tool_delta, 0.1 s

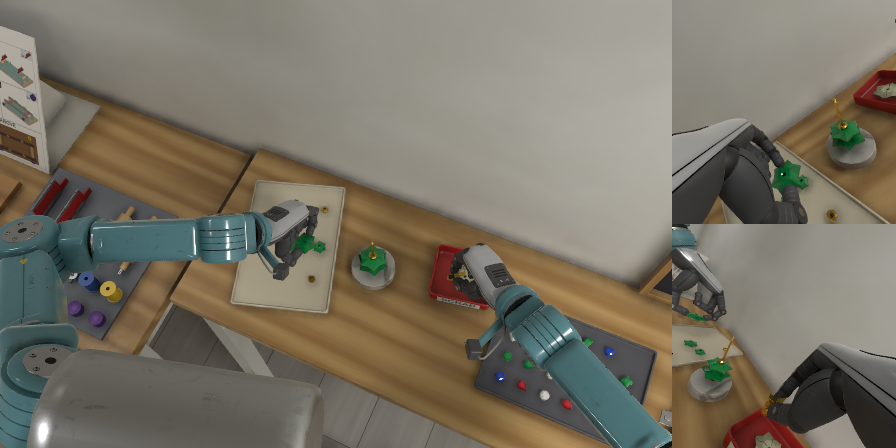R 128 1017 407, -31 91 28, -17 -34 92, 0, tips 15 38 124, 16 55 125, 6 45 62. L -125 1045 482, 19 98 -8, -45 2 -89, 15, tips 17 -25 107, 17 -67 108, 6 -44 65. Base. Camera 2038, -6 89 44, 100 7 0

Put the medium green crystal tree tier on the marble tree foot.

R500500500500500500501t502509497i502491497m500500500 L546473483500500499485t500495498i501506497m500499498 B500500500
